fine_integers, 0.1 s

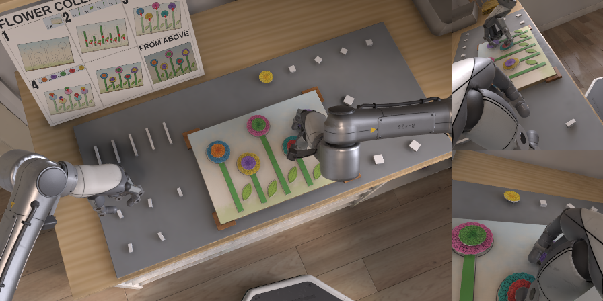R 579 -55 41, 10 27 -96, 93 -36 -1, 20, tips 16 25 121, 17 77 123, 7 47 80, -11 44 71. L 484 362 149, -28 -5 -96, -18 98 0, 9, tips 17 -33 122, 18 -69 124, 7 -47 80, -11 -43 71. Base. Camera 250 194 1089, 31 -7 -95, -24 -97 0
57928,-5536,4054,-24312,-16736,-3484,2035,1562,2533,12124,1709,7708,12337,689,4666,8031,-1064,4351,7148,48385,36245,14943,2612,-28445,381,902,1670,-3258,12232,1802,-6875,12350,660,-4685,8023,-1077,-4313,7128,0,0,0

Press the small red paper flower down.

58576,-5480,5047,-24331,-16759,-3524,2142,1563,2413,12386,1711,7714,12334,691,4667,8043,-1064,4375,7150,48464,36231,14926,2611,-28443,372,913,1711,-3311,12242,1782,-6849,12336,620,-4743,7979,-1079,-4360,7089,1,7,-1
